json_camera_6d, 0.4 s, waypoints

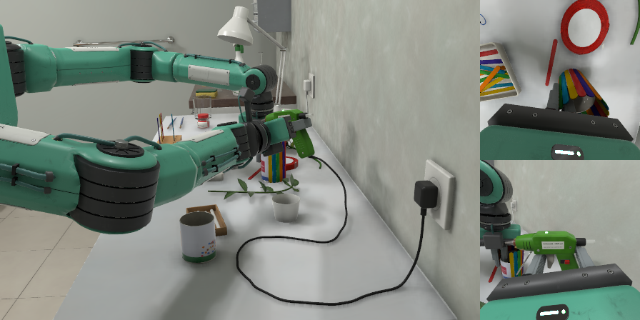R 126 -76 1068, 69 -22 69, 66 -18 -73, 55. L 60 -7 1266, 4 95 31, 94 7 -34, 6. Base. Camera 438, -4 -95 -30
{"right": {"position": [0.126, -0.076, 1.068], "rotation": [-0.282, -0.959, -0.016, 0.663, -0.183, -0.726], "gripper": 0.055}, "left": {"position": [0.060, -0.007, 1.266], "rotation": [0.342, -0.303, 0.889, 0.939, 0.070, -0.337], "gripper": 0.006}, "base": [0.000, 0.000, 0.000]}

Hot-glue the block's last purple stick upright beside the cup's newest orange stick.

{"right": {"position": [0.126, -0.076, 1.068], "rotation": [-0.283, -0.959, -0.016, 0.663, -0.183, -0.726], "gripper": 0.055}, "left": {"position": [0.059, -0.007, 1.268], "rotation": [0.407, -0.296, 0.864, 0.913, 0.091, -0.398], "gripper": 0.007}, "base": [0.000, 0.000, 0.000]}
